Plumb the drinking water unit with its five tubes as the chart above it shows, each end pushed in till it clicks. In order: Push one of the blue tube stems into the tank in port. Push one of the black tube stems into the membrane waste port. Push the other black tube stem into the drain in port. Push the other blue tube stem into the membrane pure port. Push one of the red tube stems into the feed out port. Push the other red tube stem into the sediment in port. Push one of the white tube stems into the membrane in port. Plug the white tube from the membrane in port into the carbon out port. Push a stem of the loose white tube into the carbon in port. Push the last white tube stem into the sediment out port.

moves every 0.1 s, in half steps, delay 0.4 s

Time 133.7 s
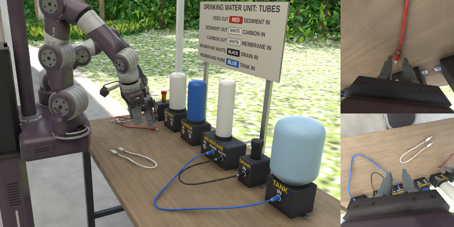C518 R471596523510595528452480585028e410499519 L478648654527596492528500596028e428536637

L496506496498502498500
L496508498
L498510500
L498510500
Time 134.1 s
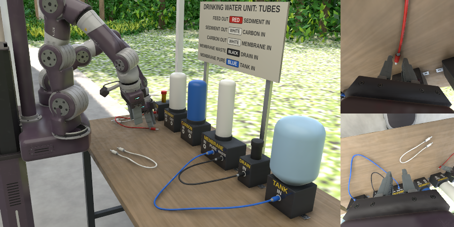C518 R471596523510595528452480585028e410499519 L479650653528596492528500596028e429537638

L500510500
L500508500
L498508498
L498510498
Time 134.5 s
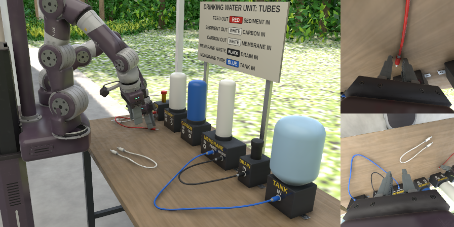C518 R471596523510595528452480585028e410499519 L478652653529595491529500596028e430539639

L498510500
L498510500
L498498500
hold
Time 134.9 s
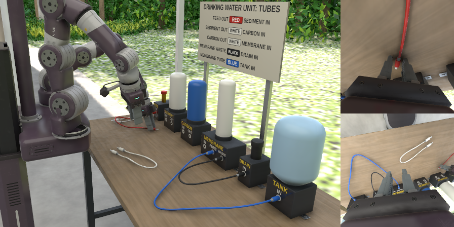C518 R471596523510595528452480585028e410499519 L479654653529595491529500596028e430541639

hold
hold
hold
hold
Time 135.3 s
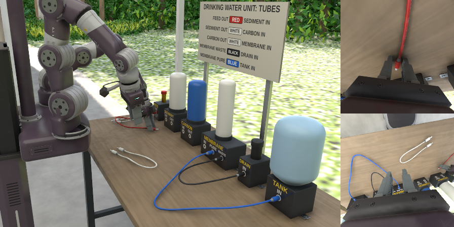C518 R471596523510595528452480585028e410499519 L479655653529595491529500596028e431541639

L498498498500500500494
hold
L500500500500500500479
hold
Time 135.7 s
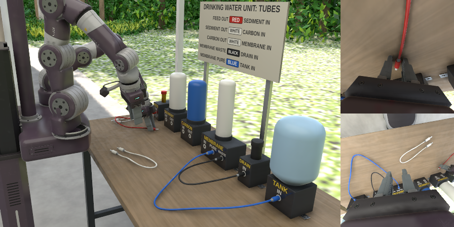C518 R471596523510595528452480585028e410499519 L479655653529595491529500596028e431541639

hold
hold
L498498500
L500492498
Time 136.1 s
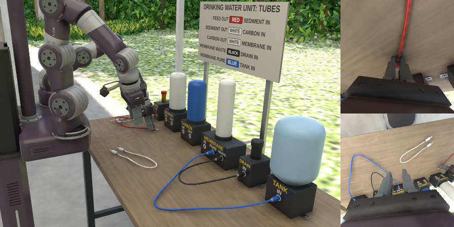C518 R471596523510595528452480585028e410499519 L479655653528595491529500596014e431541639

L502484496
L504468492
L509454488502496500500
L513450483502488506500
L513454475501480512500
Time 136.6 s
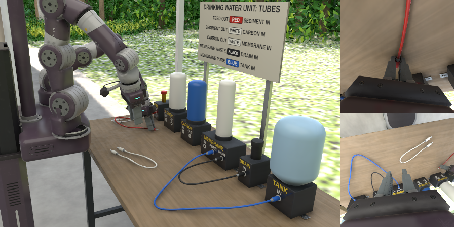C518 R471596523510595528452480585028e410499519 L479654653529595491529500596014e431541639

L511464468501466516500
L512474462503452518500
L514480459502444510500
L514482457500442498500
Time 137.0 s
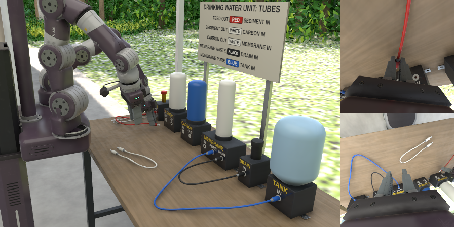C518 R471596523510595528452480585028e410499519 L481646650527596493525500597014e429535635

L520484467501446488500
L523488483505454484500
L524496501505466484500
L523500515503478488500
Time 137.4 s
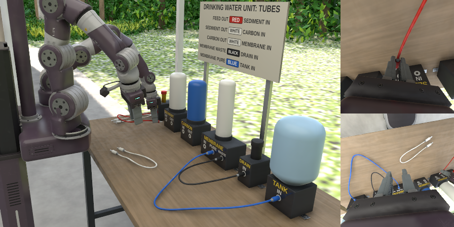C518 R471596523510595528452480585028e410499519 L483640644518598501498500600014e431531626

L517502521
L511502521500496498500
L503502512
hold
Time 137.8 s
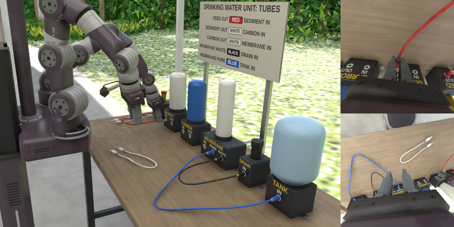C518 R471596523510595528452480585028e410499519 L489638639525596512460499592014e432530620

hold
hold
hold
hold
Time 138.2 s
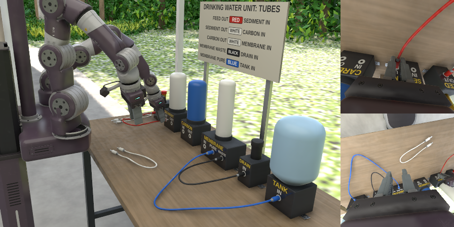C518 R471596523510595528452480585028e410499519 L492639643527595513455500590014e433532622

L496500508
L493504518
L487510531
L482516545502500500500
L480518553
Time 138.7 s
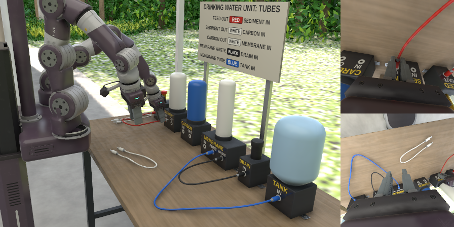C518 R471596523510595528452480585028e410499519 L492639643527595513455500590014e433532622

L482518553
L488514545
L496510536
L501504520
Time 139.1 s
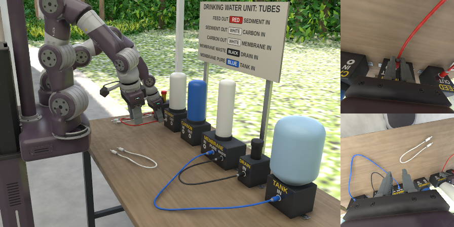C518 R471596523510595528452480585028e410499519 L489642651527595513456500590014e433533626

L504500508
L502498504
hold
hold
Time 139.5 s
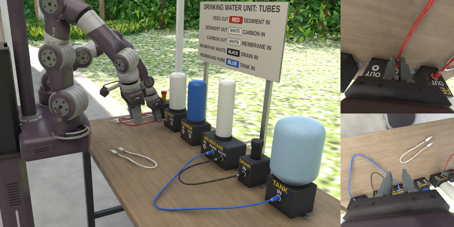C518 R471596523510595528452480585028e410499519 L487645660527595513456500590014e432537632

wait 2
L502498500
L508498502
L510498502
L508498504
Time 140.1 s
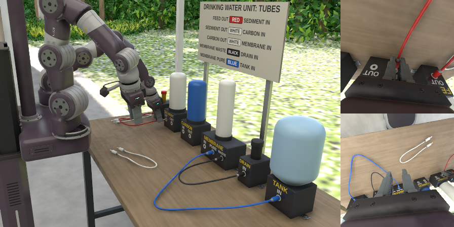C518 R471596523510595528452480585028e410499519 L488645661527595514456500590014e432538633

L508498504
L512498505
L512498505
L514498505
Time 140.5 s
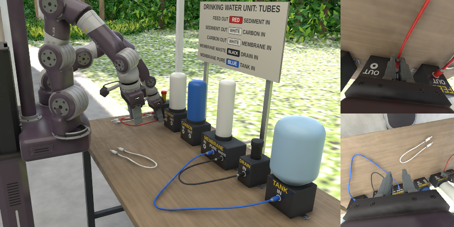C518 R471596523510595528452480585028e410499519 L489645661526595514455499590014e433539633

L514498507
L516498507502500496500
L518498509502500494500
L522498511502500494500
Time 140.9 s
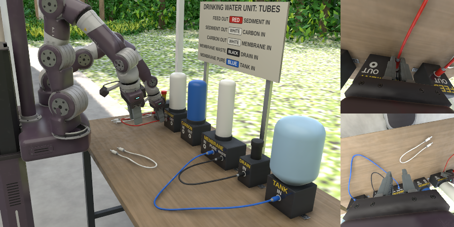C518 R471596523510595528452480585028e410499519 L491645662526596514455499589014e434540633

L522498511
L524498511502500494500
L527496513
L502502502500500500500
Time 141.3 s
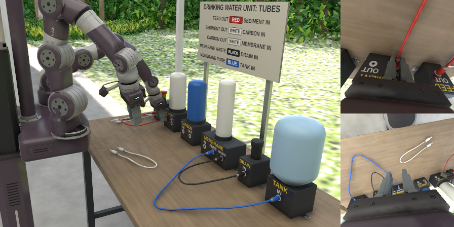C518 R471596523511595528452480585028e410499519 L492645663526595514455499589014e434541634

hold
hold
L504502502
hold
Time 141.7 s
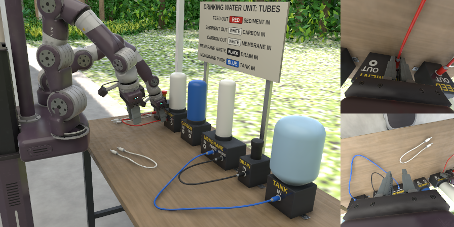C518 R470595523511595528452480585028e410499519 L492645663525596513455500589014e435542634

L500500500500500500500
hold
hold
hold
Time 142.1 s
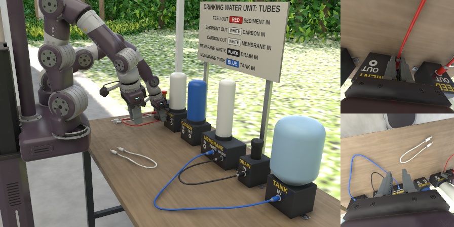C518 R471596523510595528452480585028e410499519 L492645663525596513455499589014e435541634

L498498500
hold
hold
hold
R494504508500492500500 L500500500
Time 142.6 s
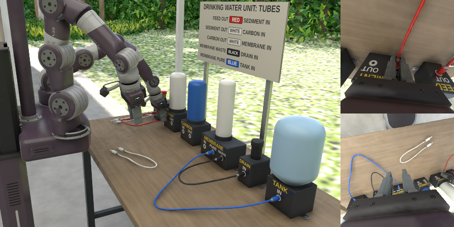C518 R471596523510595528452480585028e410499519 L492645663525596513455499589014e434541634

R489514520498482498500 L502502502500500500508
R486528535498466496500 L504502502
R482538549498450496500 L504502502500500500510
R477548563496438496500 L504502502500500498509
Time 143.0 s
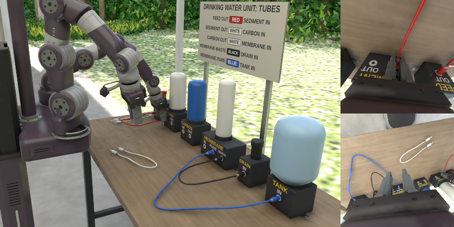C518 R471596523510595528451480585028e410499519 L492645663525596513455499590014e434541634

R475554571496430494500 L498498500500500498504
R471556575498426492500 L492488498
R471554575502426490500 L486478493
R471554573502426492500e554526535 L474464489e494484496
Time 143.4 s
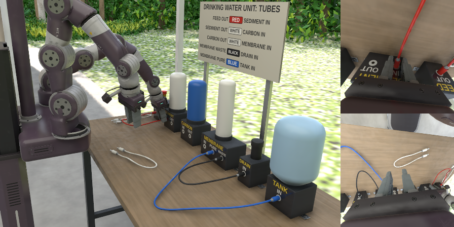C518 R468603532504596528428483567028e414500518 L493646663525596513455500590024e435542634

R473556573502426492500 L463452484e473450487
R473556575504426492500e552536552 L445442481498500500500e482464493
R473554573506426492497 L431436481496500500500e449428486
R473556573508428494500 L413438480494502500500e437428487
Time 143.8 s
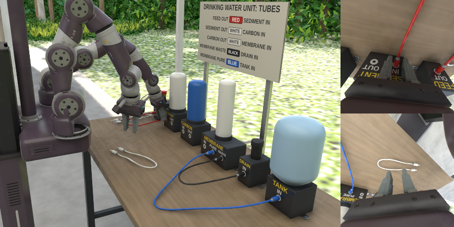C518 R462616549494596526403489520028e426502521 L491643662526596513455500590028e434539633

R475554575508428494500 L401440479492502500500e429430487
R475556573508434494500 L395446479490502502500e423436484
R477554571508444496500 L393446481490502502500e417440482
R481548563506462496500 L393446481490502502500e413446476
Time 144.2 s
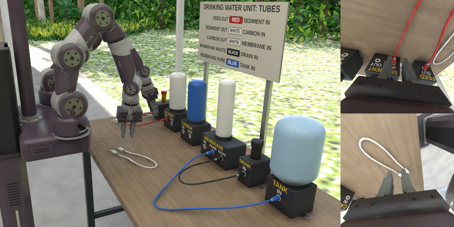C518 R456629565485597521407494465025e438510533 L479631658527596512456501590028e424526630

R484540553506476498500 L391446479490502502500e411452470
R488528538 L391446479490502500500e410458464
R495516522 L391446479490502500500e412464456
R500506510502500498500 L391446479490504502500e412474448
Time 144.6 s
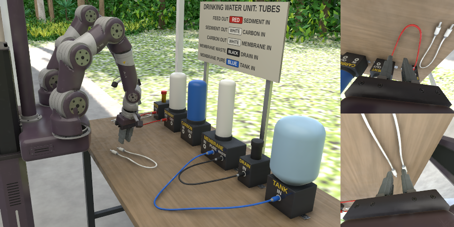C518 R450642581479596517432498427025e444521549 L457619654528596505457507590028e407511627

L395448477490504502500e421484438
L405454480492502502500e437490439
L419460482492502502500e456494446
L441470487e474498463
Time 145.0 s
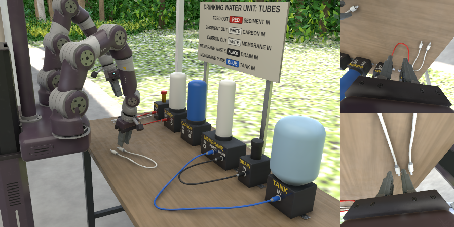C518 R448648588478596517438499422025e445527557 L433607650530596498459514590028e387502619

L462482492496500504500e487500477
L482492495e494500492
Le498500500
hold
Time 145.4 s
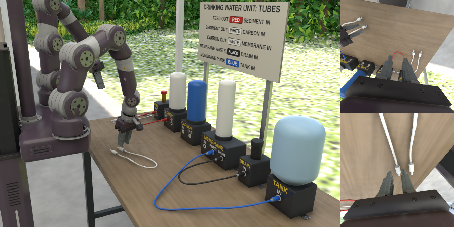C518 R448648588479596517438500422025e445528557 L414598646530595493461519590028e372499605

hold
hold
hold
hold
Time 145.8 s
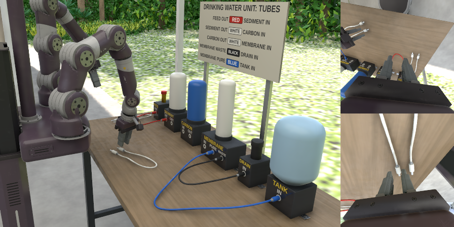C518 R448648588479596517438500422025e445528557 L411596646529595492460520590028e371499602

R500498496
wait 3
R498502500
R498504500502500502500
R496506498
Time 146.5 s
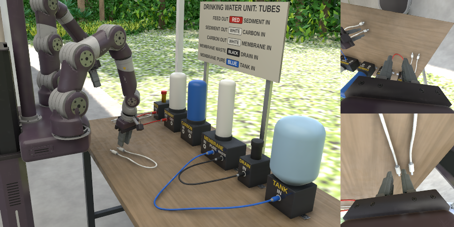C518 R448648588479596517438500422025e445527557 L411596646529595491460520590028e371499602

R496508498502500502500
R498508500
R498508498502500502500
R496506498502500502500
R496506500502498502500
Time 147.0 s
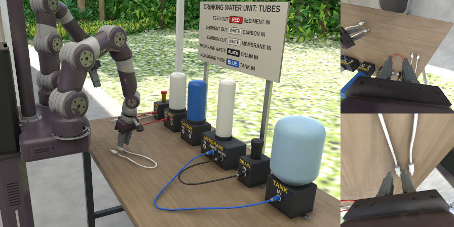C518 R448649588478596518438500422025e445529557 L411596646529595491460520590028e371499602

R498508500
R500510498
R500510498
R498510498
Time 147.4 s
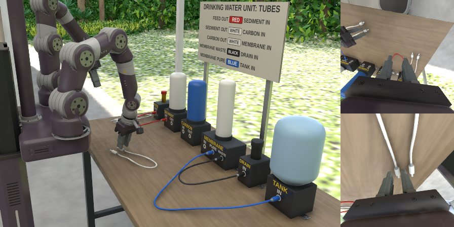C518 R447651588476595519438500422025e446530557 L411596646529595491460520590028e371499602

R498510498
R500510500
R500510498
R498510498
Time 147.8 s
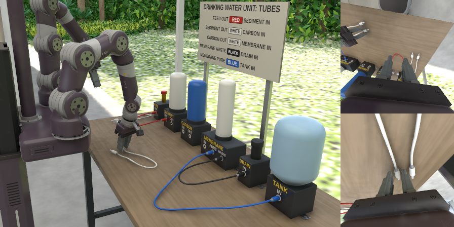C518 R447653588475595519438500421025e447533558 L411596646529595491460520590028e371499602

R500508498
R500498498
hold
R500500500
